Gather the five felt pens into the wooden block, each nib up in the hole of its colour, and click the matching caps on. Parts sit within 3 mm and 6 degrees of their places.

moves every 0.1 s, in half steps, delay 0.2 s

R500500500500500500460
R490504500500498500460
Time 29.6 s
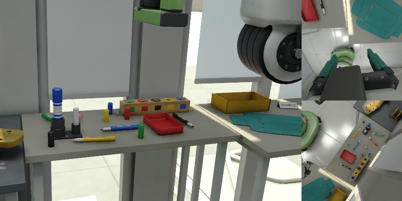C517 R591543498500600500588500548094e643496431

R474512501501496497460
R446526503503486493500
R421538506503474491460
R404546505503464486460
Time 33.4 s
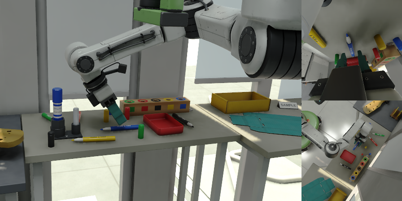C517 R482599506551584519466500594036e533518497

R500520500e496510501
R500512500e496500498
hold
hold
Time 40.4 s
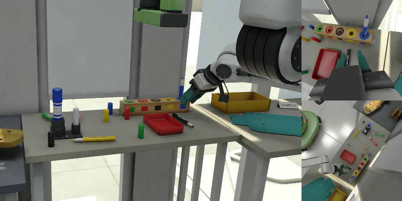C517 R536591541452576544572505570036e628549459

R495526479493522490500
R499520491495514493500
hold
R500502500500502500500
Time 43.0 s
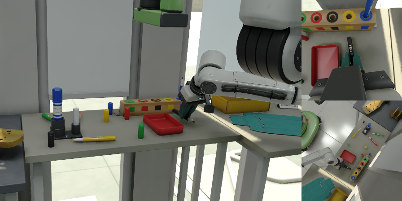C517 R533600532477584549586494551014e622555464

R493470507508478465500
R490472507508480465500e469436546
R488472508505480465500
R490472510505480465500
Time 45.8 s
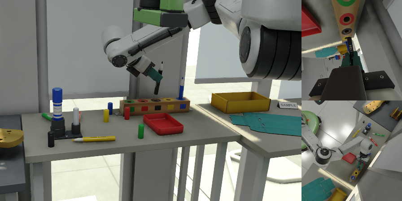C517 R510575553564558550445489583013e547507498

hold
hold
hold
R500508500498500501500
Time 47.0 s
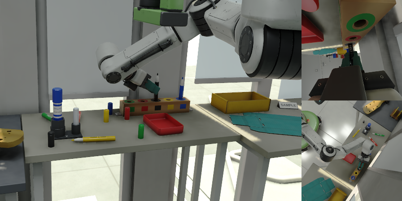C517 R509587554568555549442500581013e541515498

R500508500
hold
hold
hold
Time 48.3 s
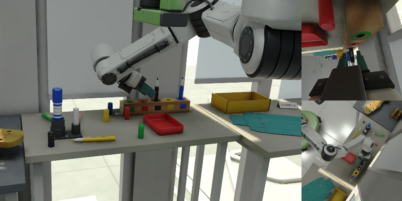C517 R503588549564559549438503578031e539515498

R428496460474470511500e488484496
R427498458475470510500e491492497
R427500458476468511500e491492497
R427502458476468511500
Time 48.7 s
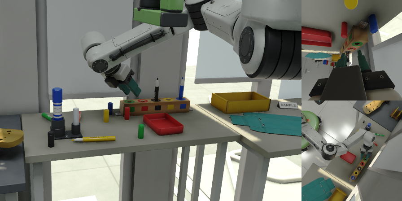C517 R488586541549572548422512562036e537511497

R430504458478468510500
R430506458481466511500
R428510460482466512500
R429514461482464512500e489508498
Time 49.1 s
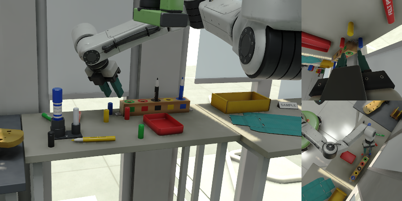C517 R473587532533583545409514540036e535511497

R431520460485464513500e486508497
R431522460487464514500e489516498
R439530464487466514500
R448536470489468512500
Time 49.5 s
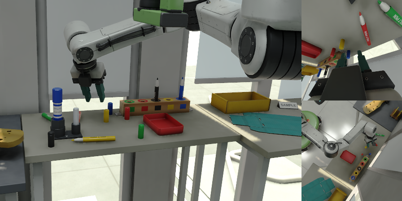C517 R460589525517590540402510517036e532513496

R468532481492476510500
R483526490496484505500
R495514496
hold
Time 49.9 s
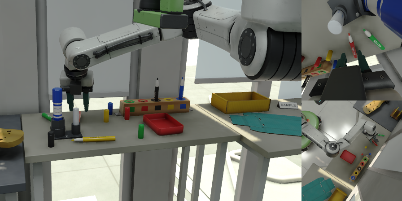C517 R447597518498594534400501491036e531519496

R502500499499500503500
hold
R501498502500500500500
R500498500
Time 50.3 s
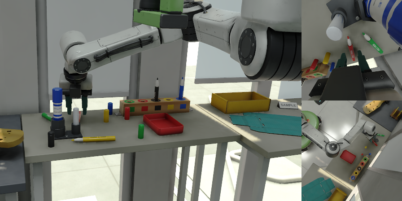C517 R447598517496594534401500488036e532520496

hold
R500506500
R501518502
R500528500
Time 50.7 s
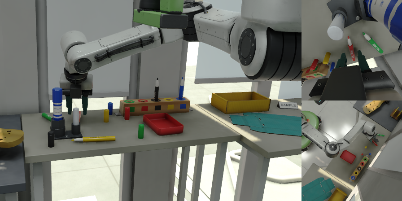C517 R447598518496594534401500488036e532520496

R500530500
R500524500500500500464
R500514500
R500506500
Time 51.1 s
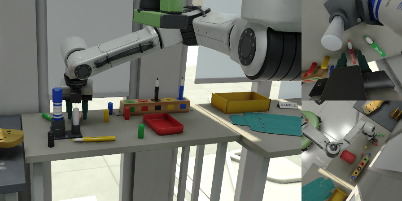C517 R447603518496594534401500488036e531523496

hold
hold
hold
hold
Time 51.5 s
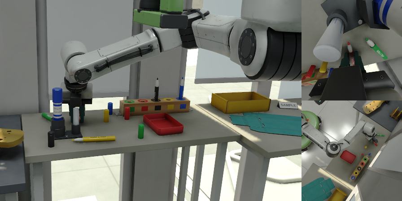C517 R447606518496594534401500488014e531525496

hold
R503482501501504502500e501484502
R505466504502510503500e508472504
R510462508505522507500
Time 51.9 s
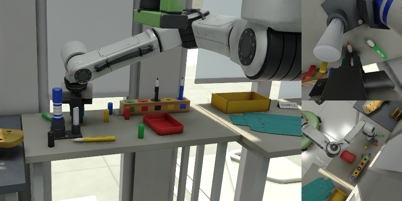C517 R447605518496594534401500488013e531525496

R513470508507532510500
R513472508509536513500
R513474508509538513500
R514476510509538513500
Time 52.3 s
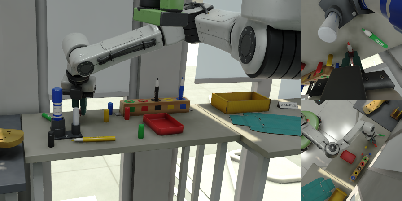C517 R449598519497593538400494506013e533521497

R517476510510538515500
R517478510510536515500
R517480510510536515500e512498504
R517480510511536516500e511496502
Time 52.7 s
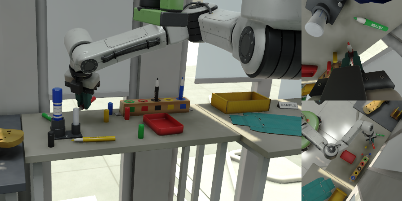C517 R452593521499589545407483532013e536521497

R518480512511536516500e515496504
R520482511510534518500
R519480514510534518500
R520484511511534519500
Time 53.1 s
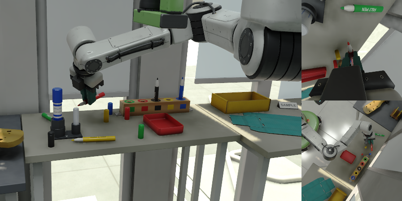C517 R456589524501586552421469552013e538520498

R521482512511534519500
R521484512512534521500
R521486512512532521500
R521486512510532522500
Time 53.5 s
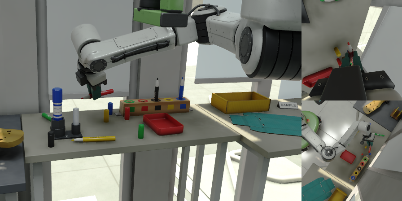C517 R460586526502582558441455567013e542522499

R522484514510532522500e518508502
R522486514510532522500e514506503
R522488514513532523500
R522488514513530523500
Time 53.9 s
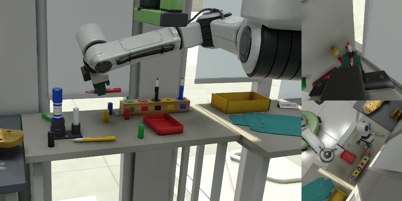C517 R464583529504577563466442574013e546524499

R521488512511530524500
R524490513513530525500
R525492515513530525500
R523492516513528525500
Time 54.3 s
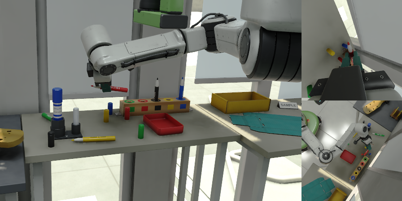C517 R469580532506572569493432573013e549528499

R523490516513528525500
R524492513514528527500
R524492513514528527500
R525494515514526527500e519520496
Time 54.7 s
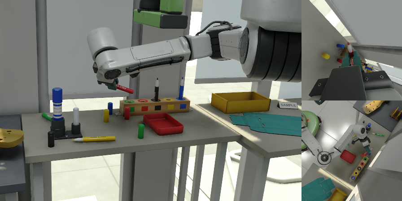C517 R474579535508567574521426564013e554533499

R523492516514526527500e519518496
R525494515513524530500e521524495
R525494515513524530500e523530494
R525492515513524530500e520528494
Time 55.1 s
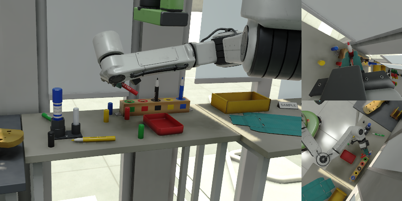C517 R479577538509561579547428551013e557537498

R522492514515524529500e517526493
R523494516516524530500e517526493
R525492515514522531500
R525494515514522531500
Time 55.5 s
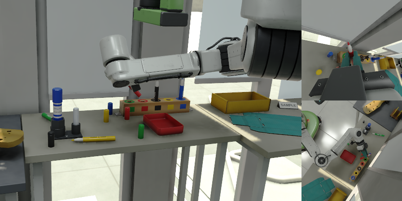C517 R483576540510556582567435536013e562543497

R525492515514522531500
R522494514514520531500
R525492515514520531500
R525494515515520533500
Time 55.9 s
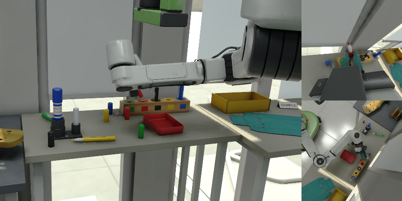C517 R489575544512549586586452515013e566549495

R525494515517518532500e518526488
R525496515517518532500e518524488
R522498514515516533500e517526486
R521502512514516531500e516530484
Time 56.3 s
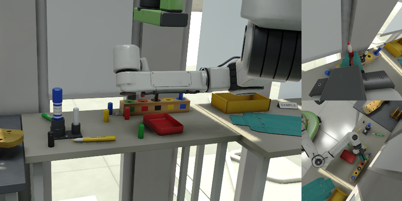C517 R494573547514542590596473498013e569556492

R518506512513514530500e511530485
R512508506510510522500
R507508503506506513500
R502504499503502505500
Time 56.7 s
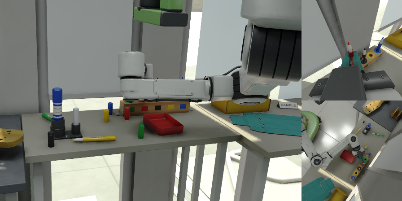C517 R498574550515536592599495486013e572562489

hold
hold
R498508501501500502500
R498518501
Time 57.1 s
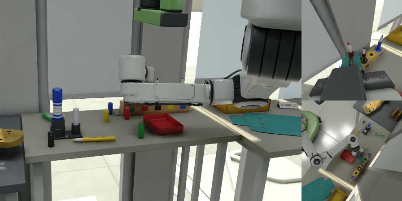C517 R498575550515534593599500484013e573564488

R500526500503500501500
R502526499
R500534500e503510493
R500538500e501510494
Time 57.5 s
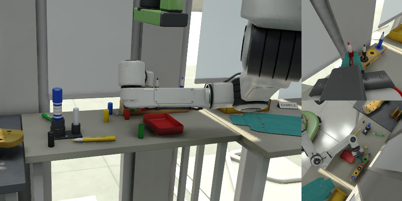C517 R498578550515533593599500484013e573566487

R500536500e501510494
R500530500500500500517
R500518500
R500510500
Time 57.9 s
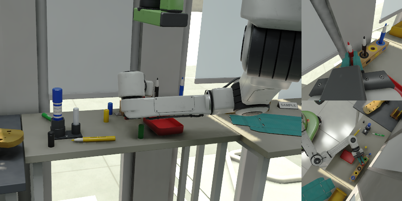C517 R498586550515533593599500484013e573568486

hold
hold
hold
hold
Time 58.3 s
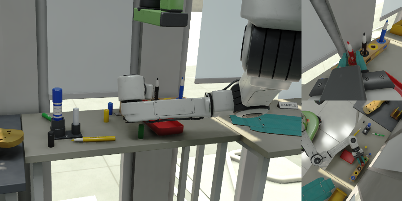C517 R498589550515533593599500484030e573569485

hold
hold
hold
hold
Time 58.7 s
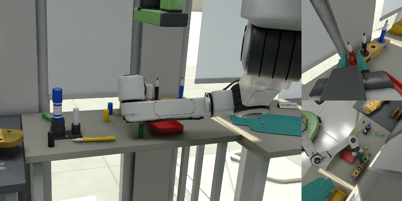C517 R498588550515533593599500484030e573569485

R495496486497498499500
R487492470494498499495
R468492457488492496500
R449494450477486491500e470494509
R435498452470482492500e460486513
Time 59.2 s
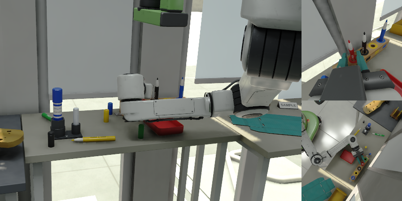C517 R497588547514534593599500485030e572570485

R427502458467480491500e453486513
R424506460467478491500e450488512
R423508463467476491500e450486512
R422506464468474493500e451484510
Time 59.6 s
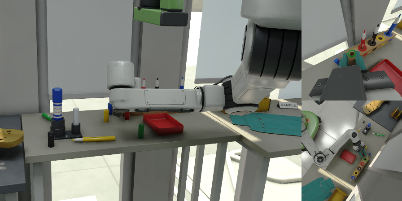C517 R484587538506551586600492498025e565568487

R423506466470474492500e451484507
R422508464471472493500e451482507
R422508464469472494500e453482506
R422506464471472496500e452482504
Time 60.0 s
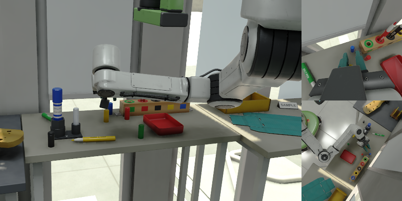C517 R468589530496569572598488518025e554565489

R422506464472470498500e453480503
R422508464473470499500e454482500
R423508466471470500500e453482499
R425510465473470499500e452482497
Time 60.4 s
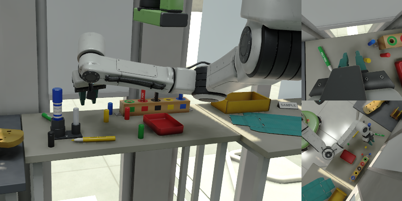C517 R452591523485583554591491540025e544561490

R428512467474470501500e455486495
R439518472478474503500e463494492
R454522479483478504500e473500492
R474522487488486504500
